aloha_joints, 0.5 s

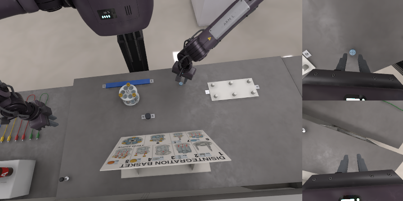R joints 107 74 -120 106 -75 0 11, 420 -385 157, 0 0 -100, -94 -35 0, 25. L joints 88 68 -135 131 -51 -29 -76, 249 257 37, 0 0 -100, -62 -78 0, 31. Torso joints 814. Base. Camera 673 85 790, -40 -2 -92, 14 99 -9
[1.545, 1.193, -2.363, 2.284, -0.894, -0.503, -1.328, 0.29, 1.868, 1.288, -2.100, 1.853, -1.313, 0.006, 0.184, 0.22, 0.814, 0.000, 0.000, 0.000]

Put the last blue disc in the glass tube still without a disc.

[1.404, 1.175, -2.289, 2.216, -0.837, -0.533, -1.387, 0.29, 1.864, 1.287, -2.102, 1.852, -1.307, 0.004, 0.183, 0.22, 0.816, 0.000, 0.000, 0.000]
